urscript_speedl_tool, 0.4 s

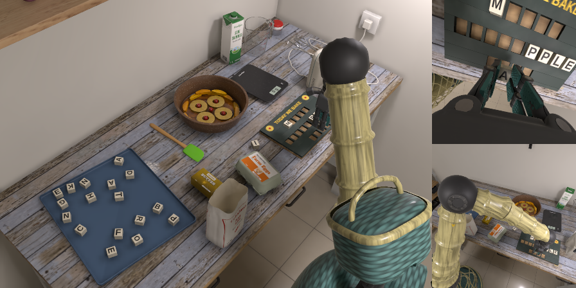R 445 1140 1171, -1 100 0, 64 1 76, 23. Base. Camera 1217, 3 74 68, 100 -4 0

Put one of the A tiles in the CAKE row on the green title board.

speedl(in_tool([0.000, 0.000, 0.017, 0.00, -0.01, 0.04]), a=5)
rq_move(255)
set_base([0.000, 0.000, 0.000])
